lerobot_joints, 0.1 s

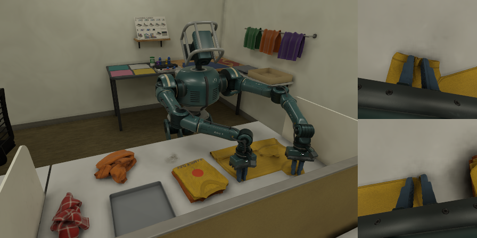R joints 85 6 -93 56 83 -81 49, 586 -29 15, 9 0 -100, 2 -100 1, 15. L joints 90 27 -106 53 -79 68 -6, 641 235 15, 15 -8 -99, -50 -87 0, 15. Torso joints 258. Base. Camera 1192 -552 706, -84 30 -46, 34 94 0
{"right_j1.pos": 84.6, "right_j2.pos": 6.2, "right_j3.pos": -92.7, "right_j4.pos": 55.5, "right_j5.pos": 83.2, "right_j6.pos": -81.1, "right_j7.pos": 48.7, "right_grip.pos": 14, "left_j1.pos": 90.3, "left_j2.pos": 27.4, "left_j3.pos": -105.6, "left_j4.pos": 52.6, "left_j5.pos": -79.4, "left_j6.pos": 68.2, "left_j7.pos": -6.0, "left_grip.pos": 14, "t1.pos": 257.7, "forward.pos": 0.0, "left.pos": 0.0, "turn_left.pos": 0.0}

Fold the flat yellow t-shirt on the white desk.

{"right_j1.pos": 84.3, "right_j2.pos": 5.8, "right_j3.pos": -92.9, "right_j4.pos": 55.1, "right_j5.pos": 83.0, "right_j6.pos": -80.8, "right_j7.pos": 48.5, "right_grip.pos": 10, "left_j1.pos": 89.9, "left_j2.pos": 27.1, "left_j3.pos": -105.6, "left_j4.pos": 52.0, "left_j5.pos": -79.2, "left_j6.pos": 68.1, "left_j7.pos": -6.3, "left_grip.pos": 10, "t1.pos": 257.3, "forward.pos": -0.1, "left.pos": 0.0, "turn_left.pos": 0.0}
